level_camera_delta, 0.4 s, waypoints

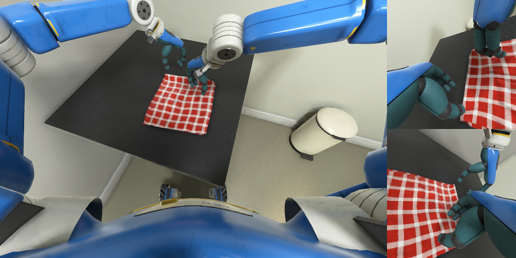R 17 394 401, 6 99 -9, -57 11 82, 45, tips 15 17 124, 21 77 125, 4 77 125. L -80 394 530, -9 99 -5, -83 -11 -55, 45, tips 15 -17 124, 21 -77 125, 4 -77 125. Base. Head 0 60. Camera 1211, 0 87 50, 100 0 0

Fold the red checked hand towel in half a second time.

R454504431504453505504t500497500i500503500m500502500 L531504487502551494503t500502500i500498500m500496500
